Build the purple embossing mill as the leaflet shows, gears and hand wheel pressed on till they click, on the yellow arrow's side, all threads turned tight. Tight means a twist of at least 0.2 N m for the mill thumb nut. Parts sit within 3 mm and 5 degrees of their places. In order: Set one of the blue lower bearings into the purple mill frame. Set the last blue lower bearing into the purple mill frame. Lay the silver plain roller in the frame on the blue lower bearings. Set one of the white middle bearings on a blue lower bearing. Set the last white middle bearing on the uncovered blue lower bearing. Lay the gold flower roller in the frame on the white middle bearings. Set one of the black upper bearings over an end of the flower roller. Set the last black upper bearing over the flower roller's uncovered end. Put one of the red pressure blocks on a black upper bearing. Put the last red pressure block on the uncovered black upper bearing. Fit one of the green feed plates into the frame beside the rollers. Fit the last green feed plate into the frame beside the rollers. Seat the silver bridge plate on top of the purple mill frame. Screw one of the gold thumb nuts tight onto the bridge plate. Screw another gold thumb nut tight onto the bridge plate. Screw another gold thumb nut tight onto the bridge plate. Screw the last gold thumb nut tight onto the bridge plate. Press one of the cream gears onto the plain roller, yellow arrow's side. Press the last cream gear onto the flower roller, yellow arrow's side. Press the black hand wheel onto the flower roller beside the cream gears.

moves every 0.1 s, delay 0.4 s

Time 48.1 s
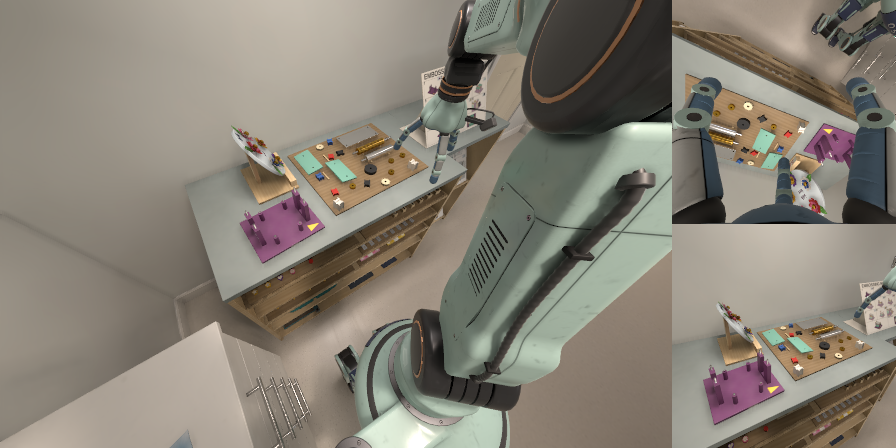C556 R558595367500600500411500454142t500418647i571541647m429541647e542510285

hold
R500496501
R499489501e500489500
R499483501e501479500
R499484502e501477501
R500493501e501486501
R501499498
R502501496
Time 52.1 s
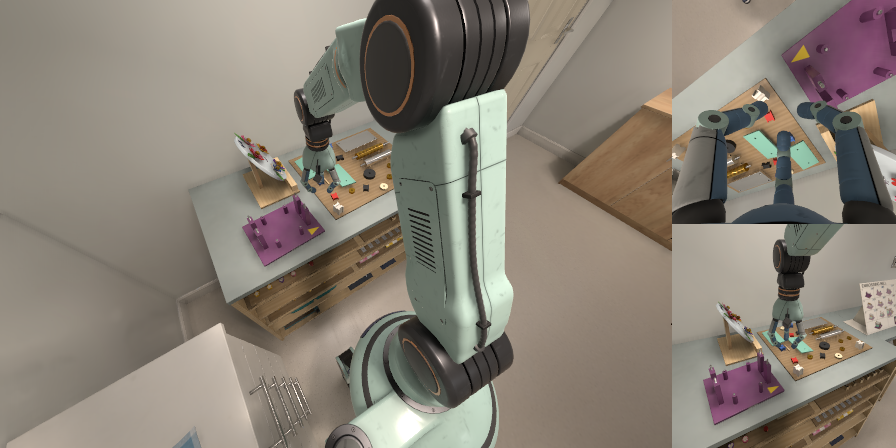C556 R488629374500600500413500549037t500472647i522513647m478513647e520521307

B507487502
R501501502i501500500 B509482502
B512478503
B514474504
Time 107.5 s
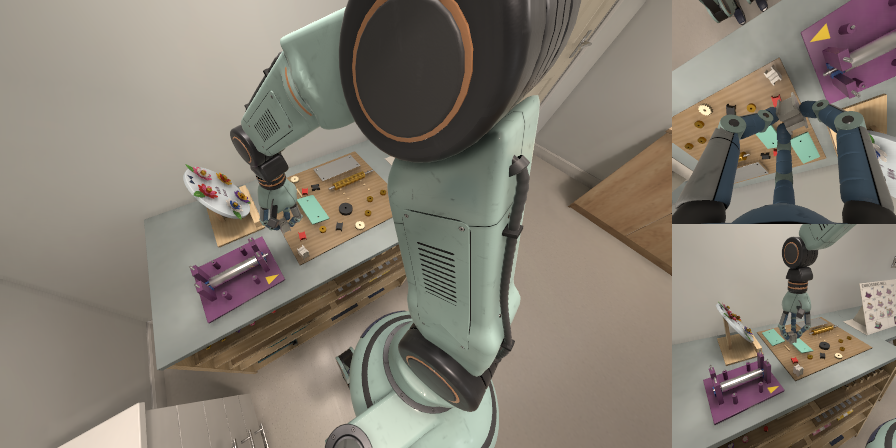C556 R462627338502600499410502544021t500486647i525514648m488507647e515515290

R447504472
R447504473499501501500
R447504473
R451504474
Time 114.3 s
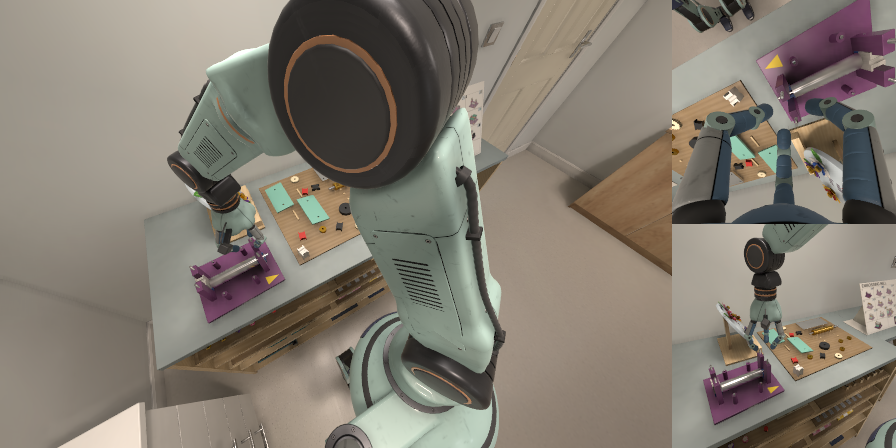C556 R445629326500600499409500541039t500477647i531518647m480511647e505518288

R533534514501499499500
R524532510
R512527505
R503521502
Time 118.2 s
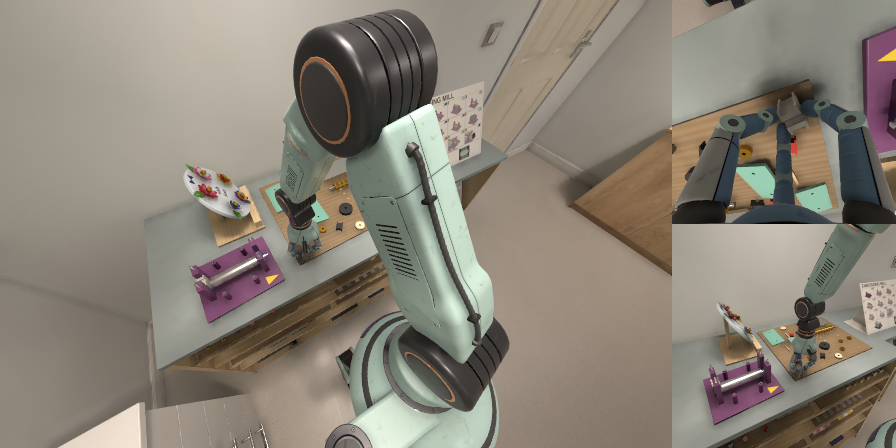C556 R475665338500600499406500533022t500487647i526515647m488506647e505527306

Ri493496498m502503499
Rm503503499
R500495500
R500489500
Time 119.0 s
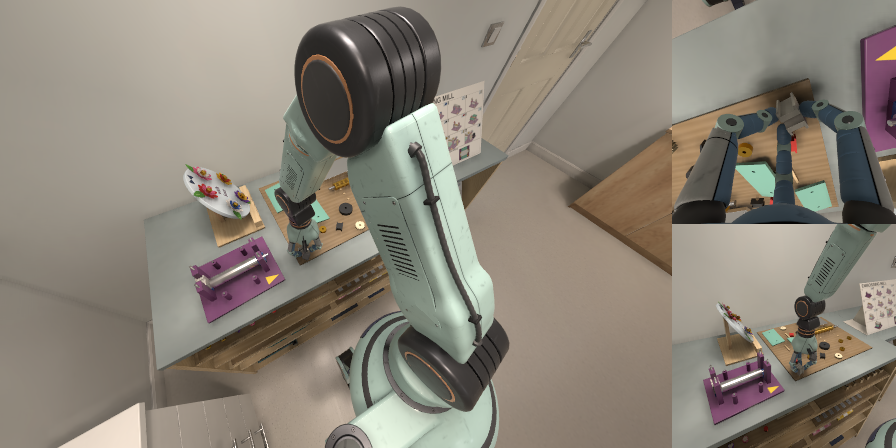C556 R475663338500600500406500533022t500486646i525514648m488507646e506526305

R500492500
hold
hold
R494490499500501500500
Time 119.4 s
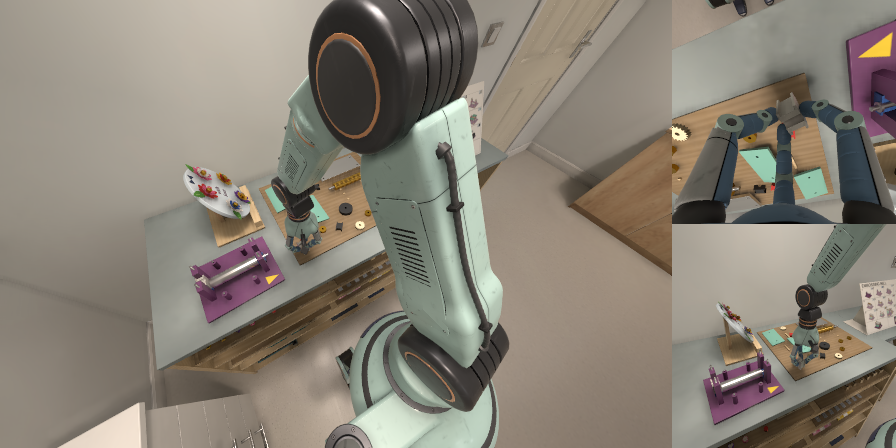C556 R475656338500600500406500533022t500486646i525514648m488507646e509522301

R486478497500502500500
R476467495500503501500
R468462493500504501500
R461462491500505501500
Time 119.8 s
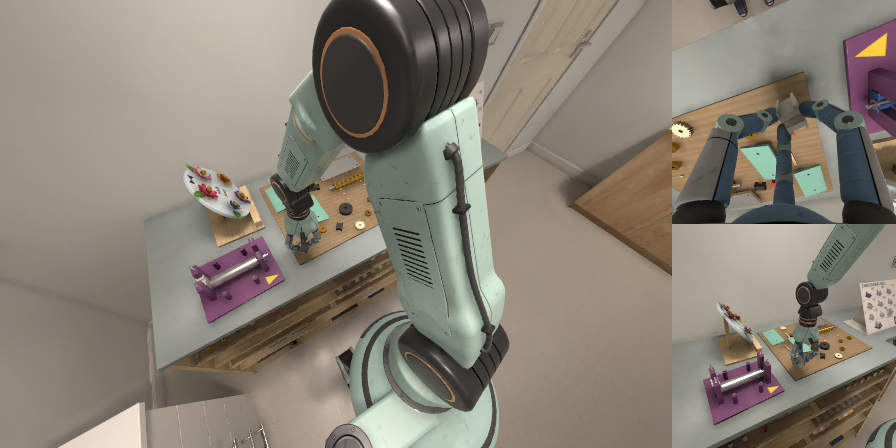C556 R475653338500600499406500533022t500486646i525514648m488507646e510521300

R454467490499505501500
R452482490499505501500
R455496491499506501500
R469508494
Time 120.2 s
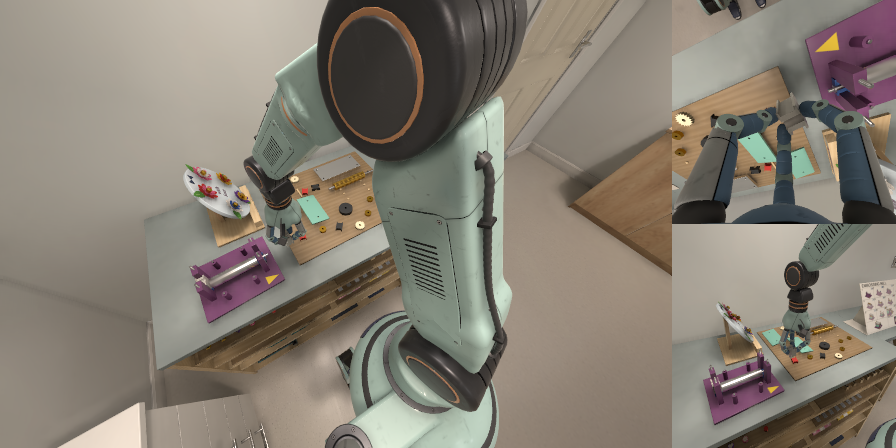C556 R463638336499600500408499538022t500486646i525514648m488507646e512517293

R486517497500502501500
R496519499
R499517500
R500510500500500501500
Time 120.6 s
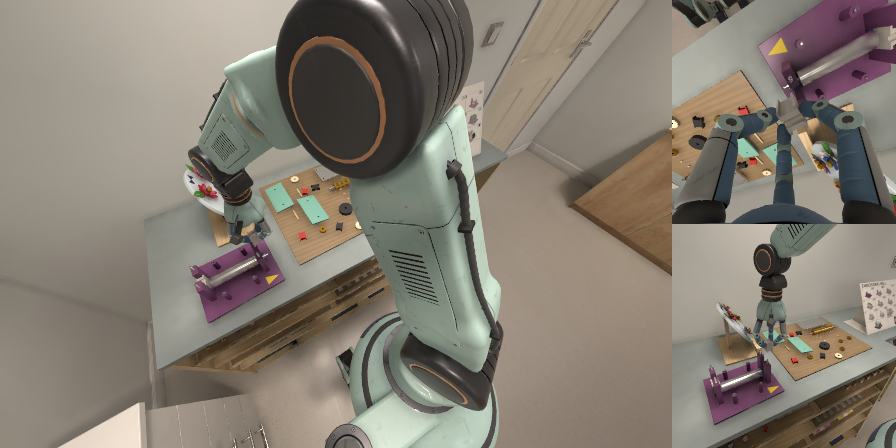C556 R443632332498600499411499545022t500486646i525514648m488507646e505519291

hold
R501500500
hold
hold
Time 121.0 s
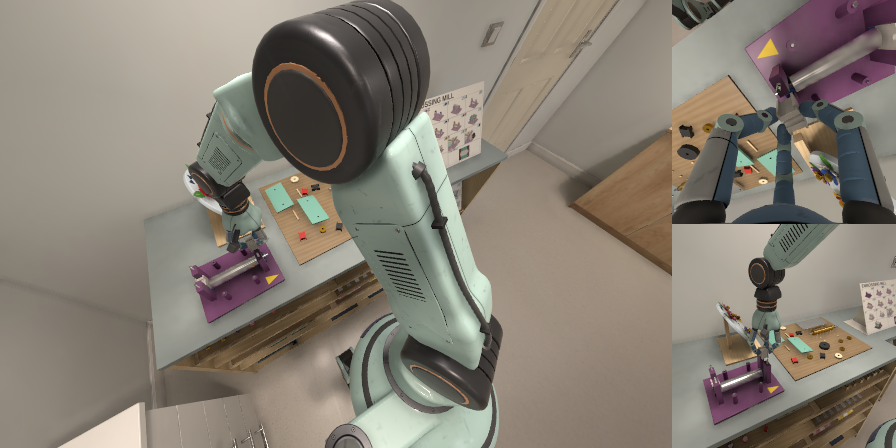C556 R441640331498600499411498546022t500486646i525514648m488507646e500523294

hold
R500503500
R501505501
R501504501
hold
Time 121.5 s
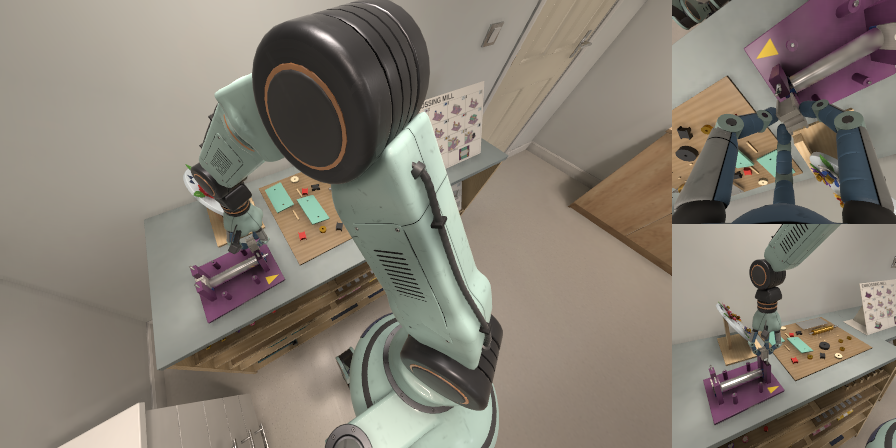C556 R441640331497600500411498546022t500486646i525514648m488507646e500523294

hold
hold
hold
R499500499499501500500
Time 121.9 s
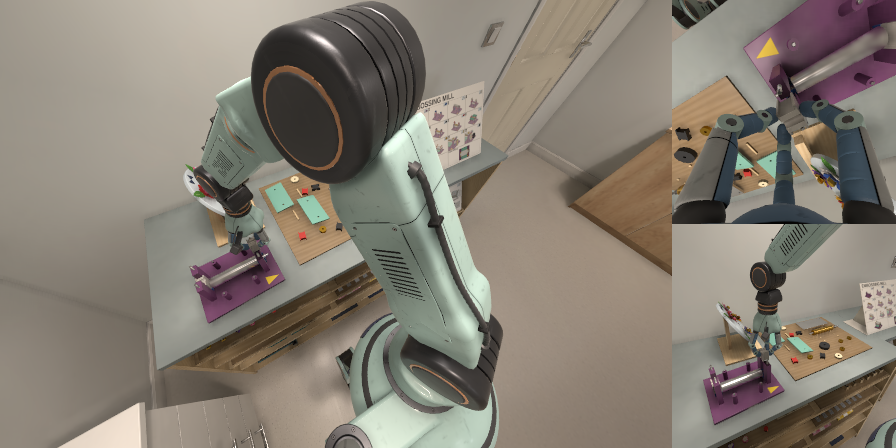C556 R442641331497600500411498546022t500486646i525514648m488507646e500523294

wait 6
R500501500
R500502500
R500504500500500499500
R500505500
hold
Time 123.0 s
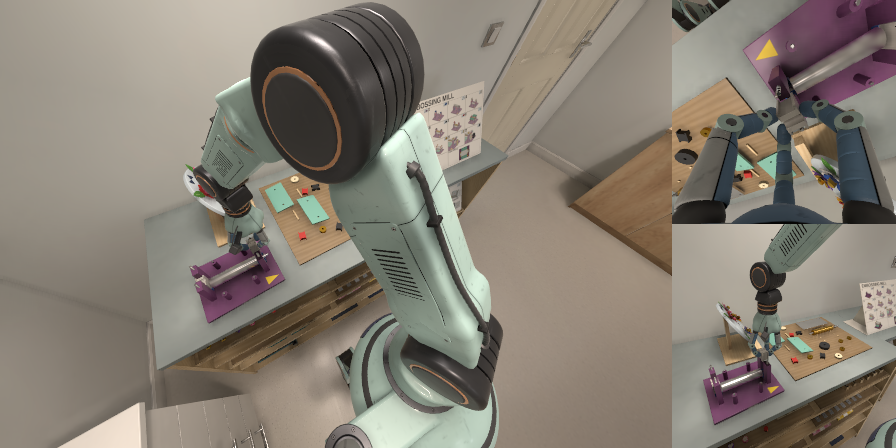C556 R441641331497600499412498547022t500486646i525514648m488507646e499524294

R500501500
hold
hold
hold
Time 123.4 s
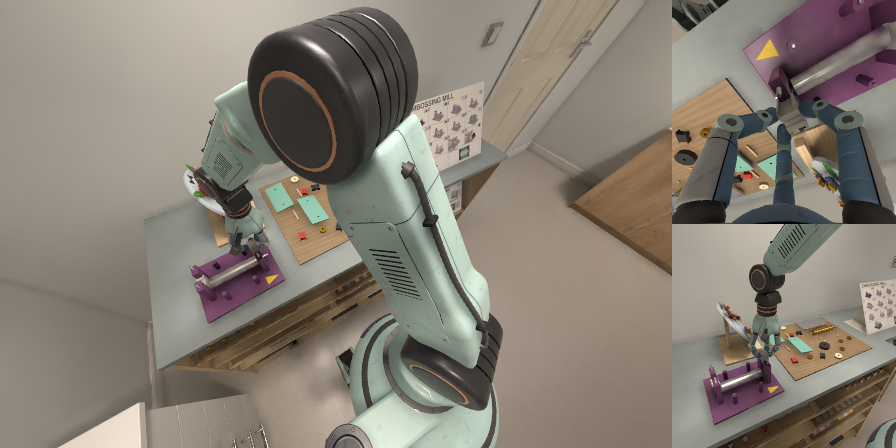C556 R441643331498600499412499547022t500486646i525514648m488507646e498524295

R500508500
R500515500
R500518500
R500518500501500501500
R500518500
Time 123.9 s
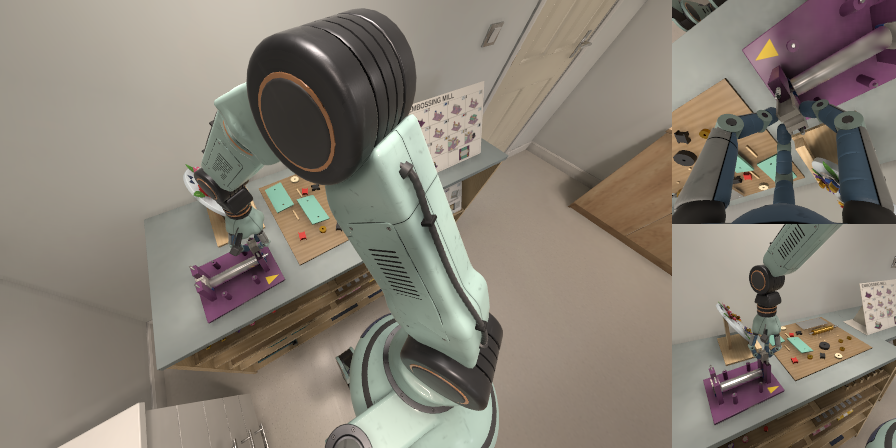C556 R441644331498600499412499547022t500486646i525514648m488507646e498524295

R500516500
R500513500
R500509500
R500505500
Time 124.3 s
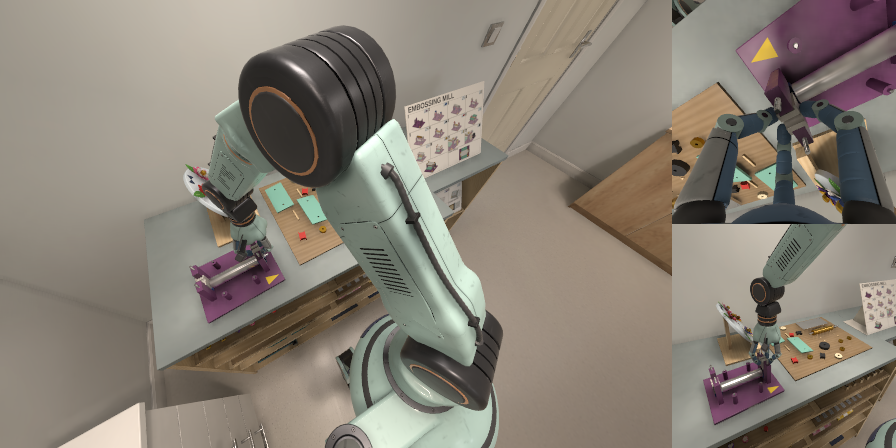C556 R441651331497600499412498547022t500486646i525514648m488507646e495527297

hold
Rt500501501m500499500
hold
Rt500495500i504503500m497502500
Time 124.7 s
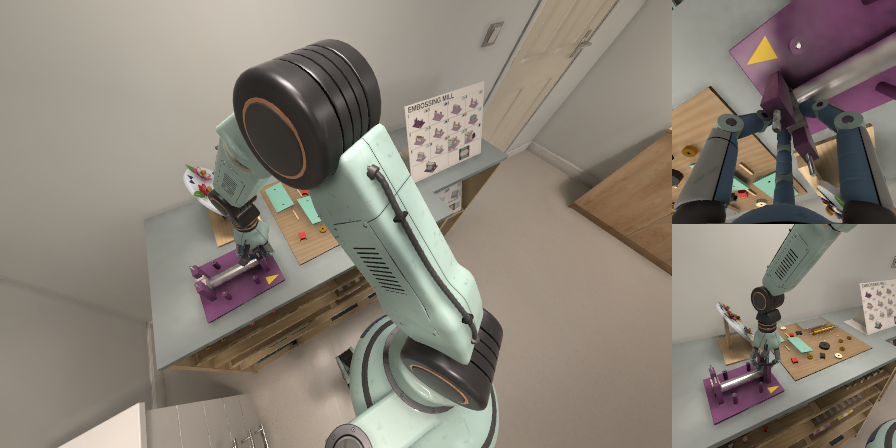C556 R441657331497600499412498547022t500486646i525514648m488507646e493530299

Rt500496499i504502500m498504500
Rm499505500
Rt500496499i504502500m498503500
Rt500496500i504503500m496502500
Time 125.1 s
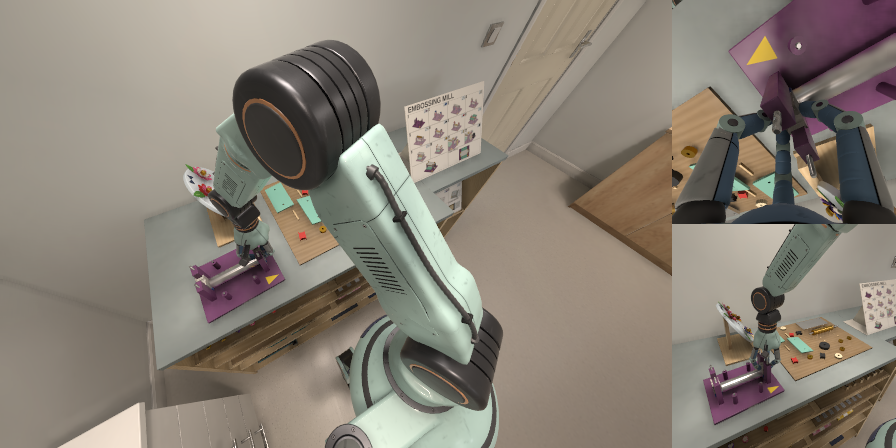C556 R441657331497600499412498547022t500486647i525514648m487506647e493530299

Rt500497500i505503500m496501500
Ri502501500
Ri499500500
Ri498499500
